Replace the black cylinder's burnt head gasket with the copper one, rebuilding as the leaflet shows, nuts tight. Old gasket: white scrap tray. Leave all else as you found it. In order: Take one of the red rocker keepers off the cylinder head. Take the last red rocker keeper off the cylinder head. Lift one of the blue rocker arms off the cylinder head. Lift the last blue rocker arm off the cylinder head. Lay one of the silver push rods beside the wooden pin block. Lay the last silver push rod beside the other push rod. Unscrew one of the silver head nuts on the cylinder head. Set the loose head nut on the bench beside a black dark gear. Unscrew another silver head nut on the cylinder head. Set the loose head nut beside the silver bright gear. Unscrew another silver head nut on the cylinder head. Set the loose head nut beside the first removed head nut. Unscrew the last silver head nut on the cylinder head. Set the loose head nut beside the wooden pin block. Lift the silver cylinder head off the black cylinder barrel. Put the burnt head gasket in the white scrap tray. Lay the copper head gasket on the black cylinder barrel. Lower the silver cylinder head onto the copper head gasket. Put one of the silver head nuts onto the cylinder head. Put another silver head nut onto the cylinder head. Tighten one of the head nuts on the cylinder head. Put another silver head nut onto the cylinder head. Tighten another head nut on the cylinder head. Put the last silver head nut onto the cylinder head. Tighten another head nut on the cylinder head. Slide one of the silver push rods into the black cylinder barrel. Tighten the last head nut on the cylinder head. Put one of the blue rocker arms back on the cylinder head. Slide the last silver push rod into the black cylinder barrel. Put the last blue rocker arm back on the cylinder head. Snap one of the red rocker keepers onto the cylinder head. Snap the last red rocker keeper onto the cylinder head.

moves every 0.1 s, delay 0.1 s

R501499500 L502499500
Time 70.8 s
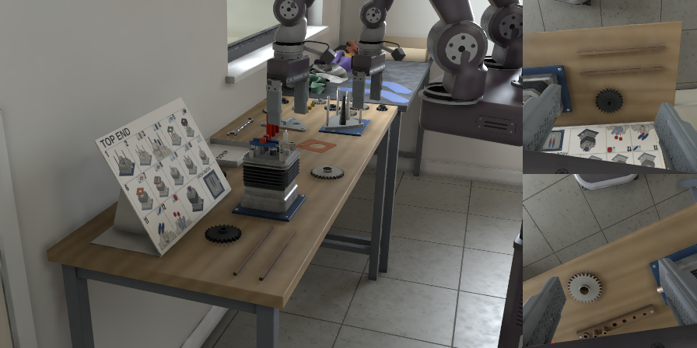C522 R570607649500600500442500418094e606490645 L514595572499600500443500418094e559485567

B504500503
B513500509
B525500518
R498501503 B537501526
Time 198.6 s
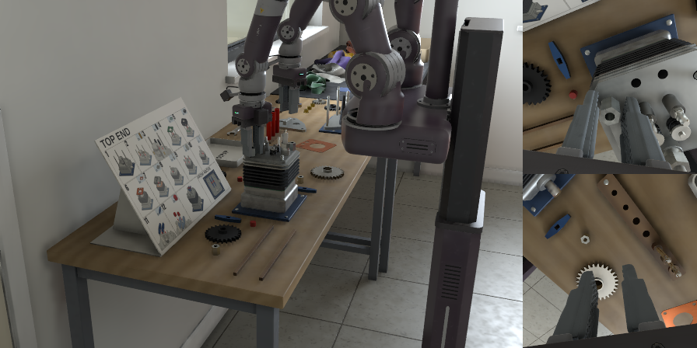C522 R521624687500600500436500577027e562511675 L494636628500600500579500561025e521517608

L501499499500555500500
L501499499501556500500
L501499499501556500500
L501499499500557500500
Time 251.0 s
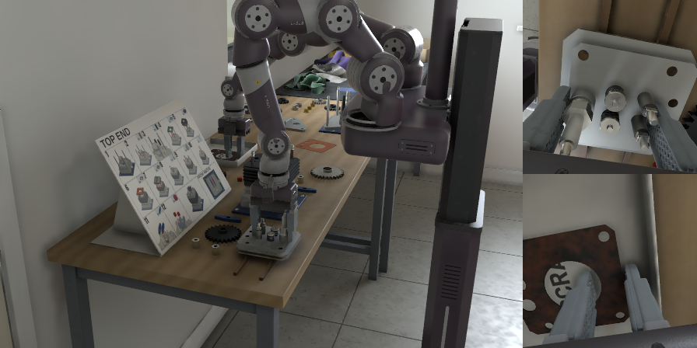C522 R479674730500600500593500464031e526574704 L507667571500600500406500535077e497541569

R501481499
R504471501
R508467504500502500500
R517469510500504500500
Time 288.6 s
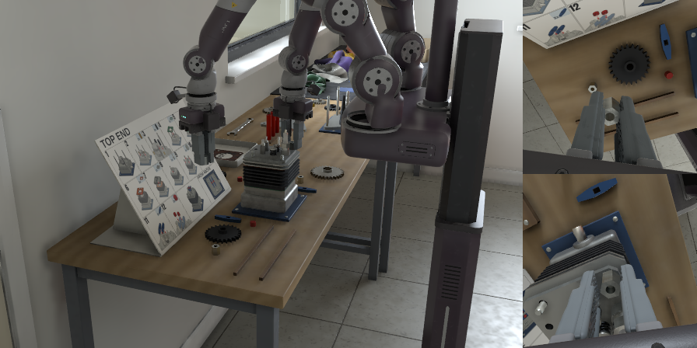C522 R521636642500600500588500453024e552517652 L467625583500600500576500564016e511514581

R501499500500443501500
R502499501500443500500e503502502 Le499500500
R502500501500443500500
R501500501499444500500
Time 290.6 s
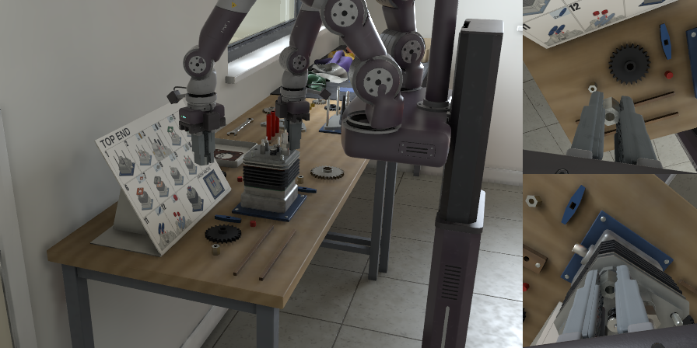C522 R521636642500600500530500405016e553517652 L467625583500600500576500564016e510514581

R501499501500557500500
R501499502500557500500
R501499502500557500500
R501498502500556500500
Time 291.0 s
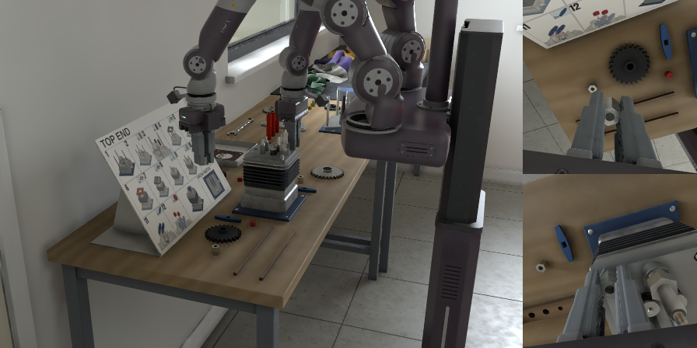C522 R521636642500600500447500415016e552517652 L466625583500600500576500564016e510514581

R501498502500556500500
R501498502500557500500
R501498502500557500500
R501498502500556500500
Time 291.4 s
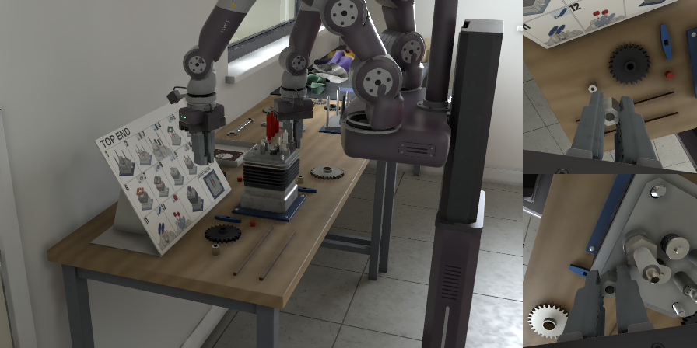C522 R521636642500600500401500485016e552517652 L466625583500600500576500564016e511514581

R501498502500556500500
R502498502500557500500
R502498502500553499500
R502498502500533499500
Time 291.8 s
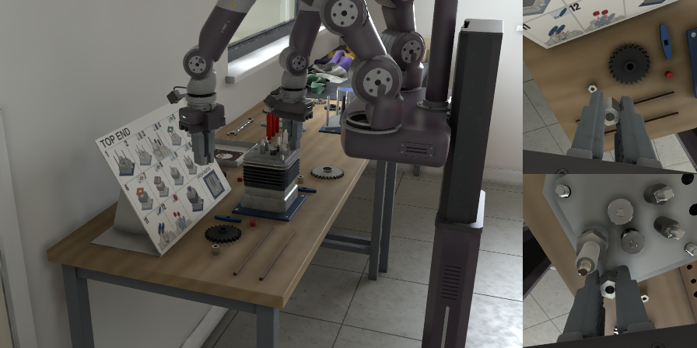C522 R520636642499600500424500565016e552517652 L466625583500600500576500564016e511514581

hold
hold
hold
R502498502500496500510
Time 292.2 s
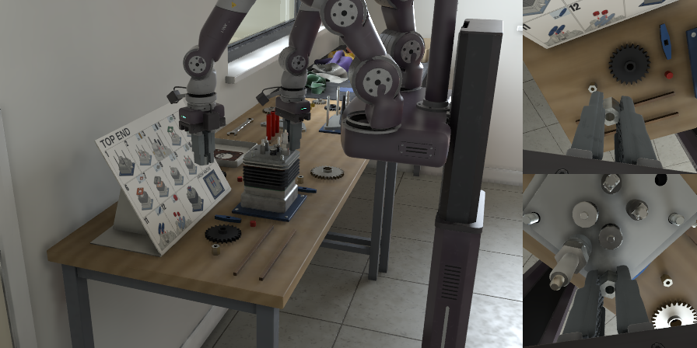C522 R520636642500600500446500584016e552517652 L466625583500600500576500564016e511514581

R502498502500489500508
R502498502500471500500
R502499501500454500500
R501500500500447500500
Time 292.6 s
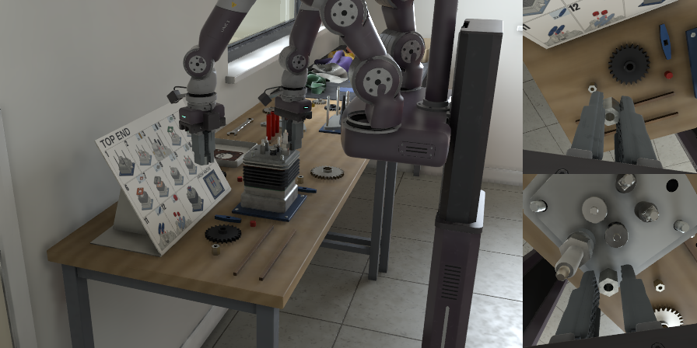C522 R521636642500600500430500571024e552517653 L467625584500600500576500564016e511514581

R501500500500446500500
R501499500500446500500
R501499500500446500500
R501499501500446500500
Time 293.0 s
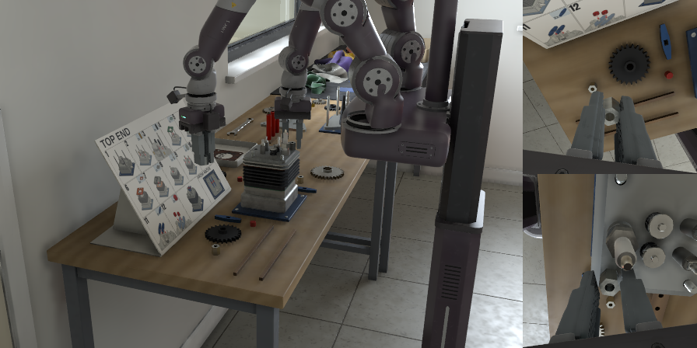C522 R521636642500600500400500498024e552517652 L466625583500600500576500564016e510514581

R502499501499446500500
R502499501499446500500
R501500501500446501500
R501500500500446501500
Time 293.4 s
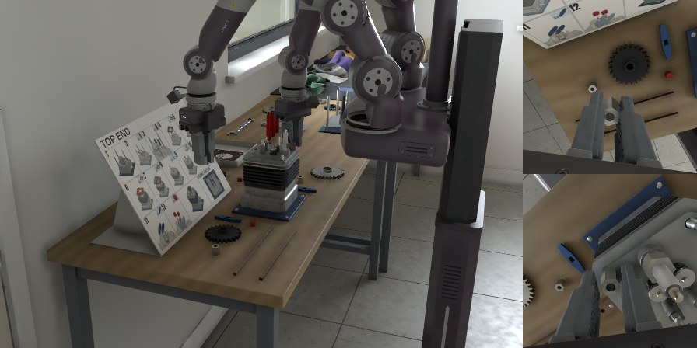C522 R521636642500600500434500425024e552517653 L467625583500600500576500564016e510514581

R502499500500446500500
R501499501500446500500
R501499501500446500500
R501499500500446500500
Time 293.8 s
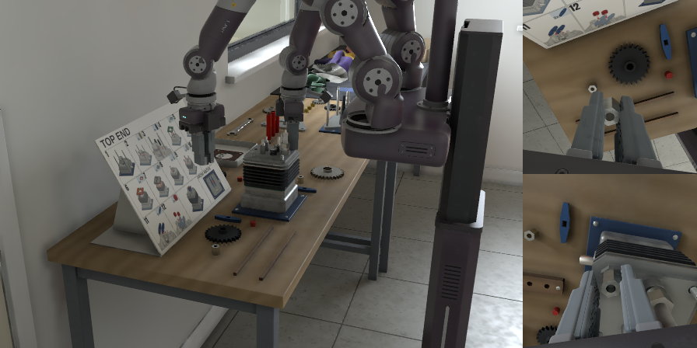C522 R521636642500600500510500400024e552517653 L467625583500600500576500564016e510514581

R501499500500446500500
R502500501500446500500
R502500501500446500500
R501499501500446500500
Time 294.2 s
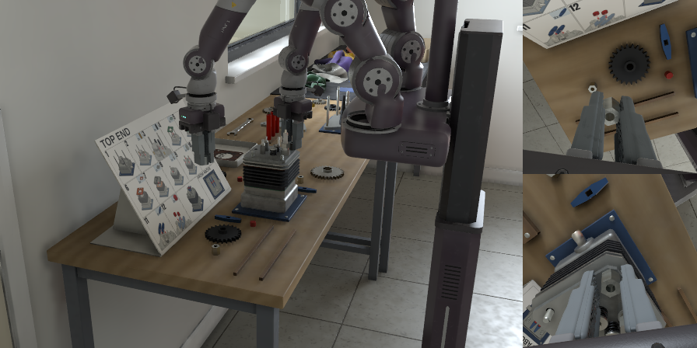C522 R521636642500600500580500440024e552517652 L467625583500600500576500564016e510514581

R501499500500450501476
R501499500500472501500
R501499501500500500500
R501499501500528500500
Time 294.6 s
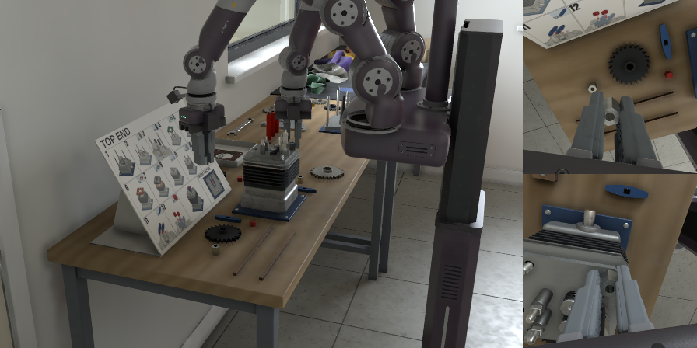C522 R521636642500600500600500501016e552517652 L467625583500600500576500564016e510514581

R501499501500549500500
R501499501500558500500
R501499501500559500500
R501499501500559500500
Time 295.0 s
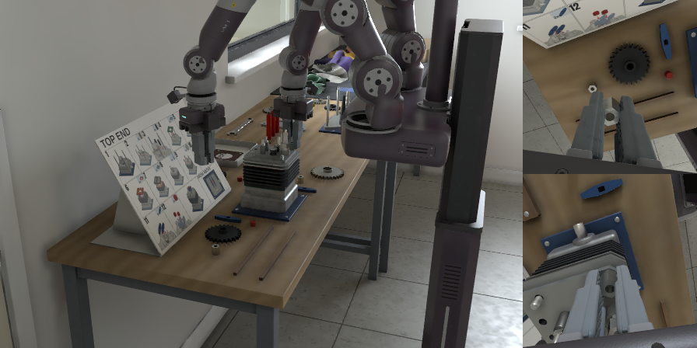C522 R521636642500600500582500443016e552517652 L467625583500600500576500564016e510514581

R501499501500559500500
R501499501500558500500
R501499501500558500500
R501499501500559500500
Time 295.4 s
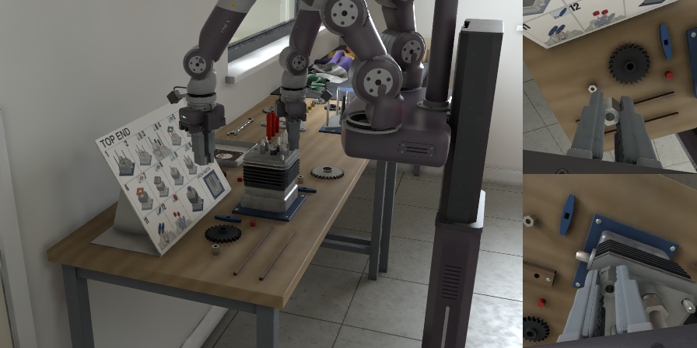C522 R521636642500600500507500400016e552517652 L467625583500600500576500564016e510514581

R501499502500559500500
R501499502500559500500
R501499502500559500500
R501499502500558500500
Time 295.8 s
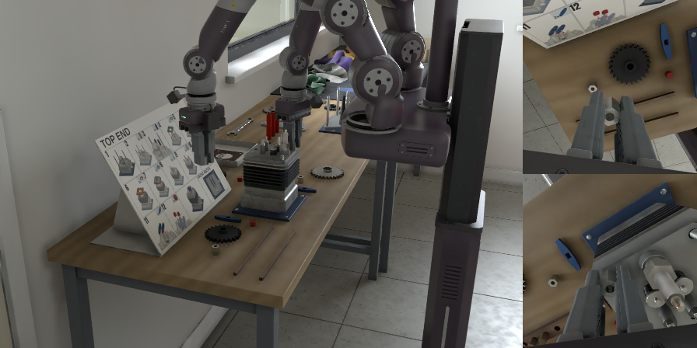C522 R521636642500600500426500433016e552517652 L467625583500600500576500564016e510514581

R501499502500558500500
R501499502500559500500e503502501 Le499500500
R501499502500556500500
R502499502500542500500
